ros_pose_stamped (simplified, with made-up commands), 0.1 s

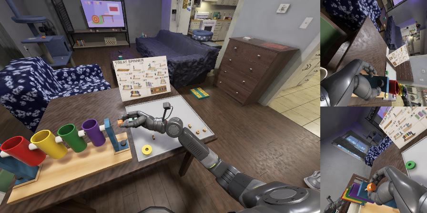R 468 -8 201, -4 100 0, 98 4 -17, 19, tips 15 30 124, 23 63 125, 6 64 125, -10 43 56, -22 42 51. L 462 434 199, 1 -100 0, -82 -1 57, 37, tips 15 -21 124, 23 -73 126, 6 -73 125, -10 -40 66, -21 -39 60. Base. Head -21 37. Camera 120 -30 580, 69 -29 -67, -36 -93 4
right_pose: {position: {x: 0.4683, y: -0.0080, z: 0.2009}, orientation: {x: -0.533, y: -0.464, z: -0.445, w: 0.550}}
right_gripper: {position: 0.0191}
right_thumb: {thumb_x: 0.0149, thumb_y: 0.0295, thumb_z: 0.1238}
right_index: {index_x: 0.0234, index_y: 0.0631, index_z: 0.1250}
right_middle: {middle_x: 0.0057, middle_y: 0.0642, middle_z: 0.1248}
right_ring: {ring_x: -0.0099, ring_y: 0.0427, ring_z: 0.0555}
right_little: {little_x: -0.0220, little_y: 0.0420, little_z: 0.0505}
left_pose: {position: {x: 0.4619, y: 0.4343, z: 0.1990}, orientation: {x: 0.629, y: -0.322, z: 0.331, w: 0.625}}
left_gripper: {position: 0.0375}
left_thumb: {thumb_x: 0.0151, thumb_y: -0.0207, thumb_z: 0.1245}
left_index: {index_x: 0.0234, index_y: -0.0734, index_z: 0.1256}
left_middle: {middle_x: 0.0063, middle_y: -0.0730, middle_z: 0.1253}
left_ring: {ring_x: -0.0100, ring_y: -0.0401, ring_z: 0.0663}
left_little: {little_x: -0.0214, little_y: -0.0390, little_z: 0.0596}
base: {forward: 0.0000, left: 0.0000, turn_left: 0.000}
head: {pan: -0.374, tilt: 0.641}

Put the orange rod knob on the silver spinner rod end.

right_pose: {position: {x: 0.4672, y: 0.0022, z: 0.2010}, orientation: {x: -0.542, y: -0.461, z: -0.451, w: 0.540}}
right_gripper: {position: 0.0038}
right_thumb: {thumb_x: 0.0179, thumb_y: 0.0545, thumb_z: 0.1148}
right_index: {index_x: 0.0213, index_y: 0.0501, index_z: 0.1210}
right_middle: {middle_x: 0.0057, middle_y: 0.0533, middle_z: 0.1208}
right_ring: {ring_x: -0.0101, ring_y: 0.0425, ring_z: 0.0557}
right_little: {little_x: -0.0216, little_y: 0.0420, little_z: 0.0505}
left_pose: {position: {x: 0.4624, y: 0.4083, z: 0.1999}, orientation: {x: 0.628, y: -0.322, z: 0.331, w: 0.626}}
left_thumb: {thumb_x: 0.0152, thumb_y: -0.0205, thumb_z: 0.1245}
left_index: {index_x: 0.0236, index_y: -0.0740, index_z: 0.1255}
left_middle: {middle_x: 0.0063, middle_y: -0.0734, middle_z: 0.1260}
left_ring: {ring_x: -0.0101, ring_y: -0.0401, ring_z: 0.0665}
left_little: {little_x: -0.0211, little_y: -0.0390, little_z: 0.0604}
base: {forward: -0.0001, left: -0.0001, turn_left: 0.000}
